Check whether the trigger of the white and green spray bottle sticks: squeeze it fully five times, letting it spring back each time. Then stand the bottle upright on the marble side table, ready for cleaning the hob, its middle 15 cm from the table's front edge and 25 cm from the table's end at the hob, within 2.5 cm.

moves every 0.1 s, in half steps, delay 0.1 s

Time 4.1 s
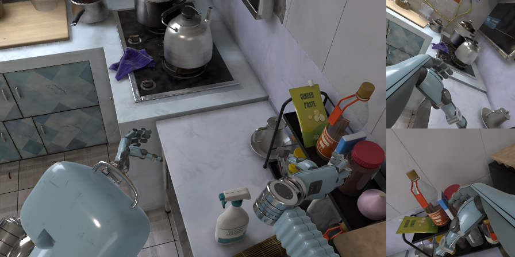C548 R578683393486543589598516508108t516523626i525655627m507655627r489656622l472656603e569661279 L473729438589536528536481409108t516477626i525345627m507345627r489344622l472344603e392755372

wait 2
Lr500512503l500503502
Lr499548501l502530515
Li501500500r500579477l507571508
Lr501574450l509586472
Lr502541453l504558448
Lr501512477l502522458
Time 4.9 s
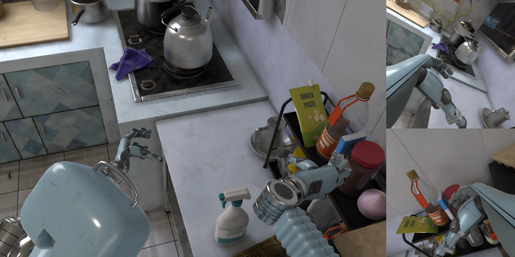C548 R578683393486543589598516508108t516523626i525655627m507655627r489656622l472656603e569661279 L473729438589536528536481409108t516477626i526345627m507345627r489424600l478418610e392755372

Lr501501496l500502480
Lt500500499r501501497l501501493
L503500499500502500500t500494501i500511500m500511500r501501495l501500495
L508504497498508499500t500490501i500505500m500501500r500501496
L517508497497514496500t500494502i500502501m500502501r500500497l501500498
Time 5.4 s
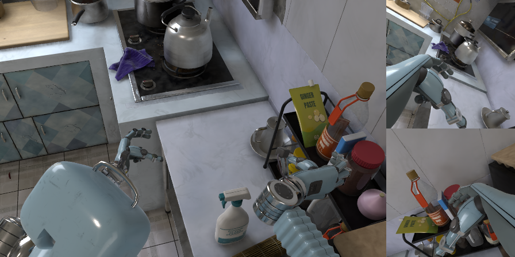C548 R578683393486543589598516508108t516523626i525655627m507655627r489656622l472656603e569661279 L473729438590536527535481408107t516474627i526351628m506351627r491437573l479439563e391755372

L527510495497522496500t500500499i500503500m500504500r500500499l501500500
L535512492495530496500t500499501m500504500
L539516492495532496500t500497500i500504499m500504499
L541516493495534496500t500494501i500501500m500501500e472482516
L542516491494534495500t500490502i500504502m500506501r500500497l500500497e473478520
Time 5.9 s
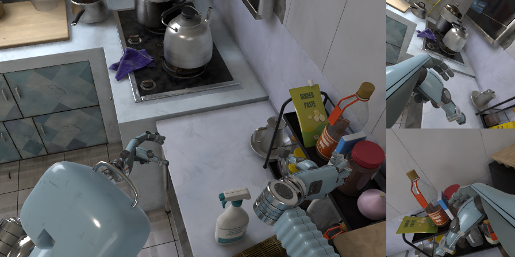C548 R578683393486543589598516508108t516523626i525655627m507655627r489656622l472656603e569661279 L483733435594533502511476403097t516468628i526355627m506354627r491437572l480439563e385752374

L542516491494534495500t500498499i500501500m500501500r499500500l501500500e479478521
L542516491495534496500t500497501i500504500m500503500r499500498l501500499e482476524
L542516491495534496500t500505499i500499499m500499499r500500501l501500502e486474529
L542516491494534495500t500501498e491472533
L544516492494532495500e495468538
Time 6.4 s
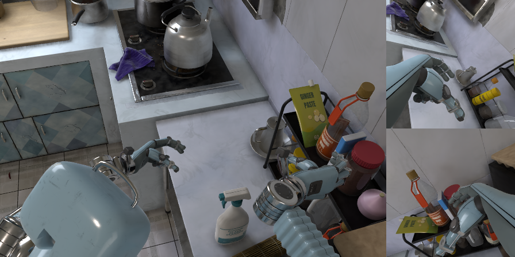C548 R578683393486543589598516508108t516523626i525655627m507655627r489656622l472656603e569661279 L494737431591528470478472407091t516465629i526358628m506357627r491437571l480439562e382745381

L544518492495532496500
L545516490495534496500
L545516490495534496500
L544518492495532496500
L544518492495532496500
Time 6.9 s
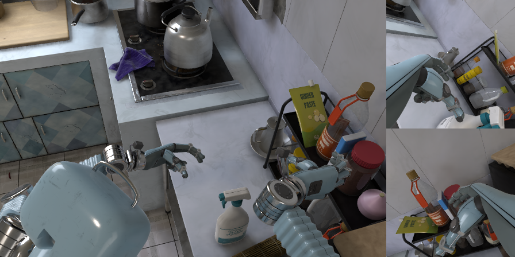C548 R578683393486543589598516508108t516523626i525655627m507655627r489656622l472656603e569661279 L506742427578521441449469420092t516465627i526357628m506356627r491437572l480439563e385736393

L546516493495532496500
L546516493495534496500
L546518491495534496500
L547516489495532496500
L548516488495532496500
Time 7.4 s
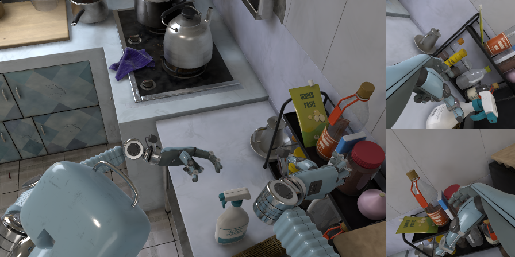C548 R578683393486543589598516508108t516523626i525655627m507655627r489656622l472656603e569661279 L518746424556514419425468442092t516465627i526357628m506356627r491437572l480439563e403736399

L548516488495532496500
L547516489495530496500
L545516490497528496500
L537514491496524498500
L525510494498518499500
